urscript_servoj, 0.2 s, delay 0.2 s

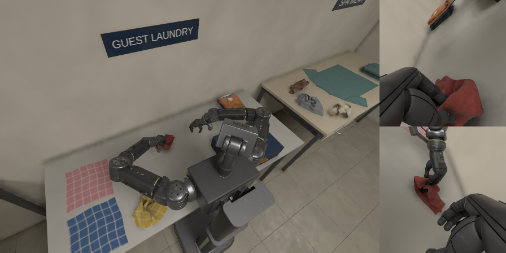R joints 87 58 -93 121 77 -50 14, 468 -128 161, 0 0 -100, 61 79 0, 37, tips 13 15 105, 18 64 105, 3 64 105, -11 65 102, -23 66 92. L joints 85 41 -114 91 108 -19 -31, 546 93 42, 9 -12 -99, -43 89 -15, 2, tips 13 -29 105, 18 -44 106, 2 -43 106, -10 -38 101, -24 -40 92. Torso joints 714. Base. Camera -147 306 1116, 54 -34 -77, -48 -88 5
servoj([1.5155, 1.0184, -1.6232, 2.1061, 1.3489, -0.8664, 0.2382]) # right
rq_move(139) # right
set_thumb([0.013, 0.015, 0.105]) # right
set_index([0.018, 0.064, 0.105]) # right
set_middle([0.003, 0.064, 0.105]) # right
set_ring([-0.011, 0.065, 0.102]) # right
set_little([-0.023, 0.066, 0.092]) # right
servoj([1.4764, 0.7184, -1.9830, 1.5910, 1.8800, -0.3359, -0.5415]) # left
rq_move(247) # left
set_thumb([0.013, -0.029, 0.105]) # left
set_index([0.018, -0.044, 0.106]) # left
set_middle([0.002, -0.043, 0.106]) # left
set_ring([-0.010, -0.038, 0.101]) # left
set_little([-0.024, -0.040, 0.092]) # left
set_torso([0.714])
set_base([0.000, 0.000, 0.0000])

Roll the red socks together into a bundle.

servoj([1.5093, 1.0186, -1.6246, 2.1058, 1.3424, -0.8617, 0.2389]) # right
set_thumb([0.013, 0.014, 0.104]) # right
servoj([1.6849, 0.4702, -2.1640, 1.4876, 1.7852, -0.5341, -0.1921]) # left
rq_move(255) # left
set_thumb([0.020, -0.074, 0.074]) # left
set_index([0.013, -0.014, 0.088]) # left
set_middle([0.005, -0.029, 0.097]) # left
set_ring([-0.009, -0.034, 0.099]) # left
set_torso([0.716])
set_base([0.000, 0.000, 0.0001])
